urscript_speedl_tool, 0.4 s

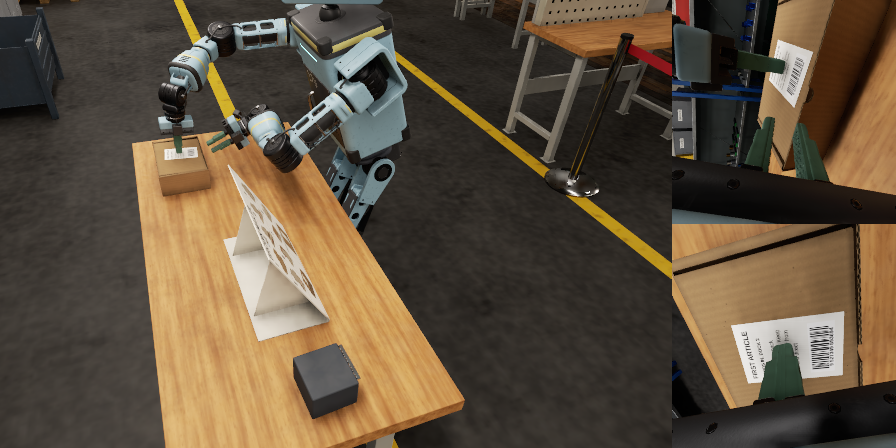R -537 917 1583, -6 100 -2, 93 6 36, 0. L -412 895 1575, -85 40 -33, 38 92 14, 22. Base. Camera 1810, 2 62 79, 100 -3 0

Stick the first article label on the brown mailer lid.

speedl(in_tool([-0.001, 0.021, -0.008, 0.00, 0.00, 0.00]), a=5) # right
rq_move(255) # right
speedl(in_tool([-0.011, -0.007, -0.006, 0.00, 0.01, 0.00]), a=5) # left
rq_move(148) # left
set_base([0.000, 0.000, 0.000])
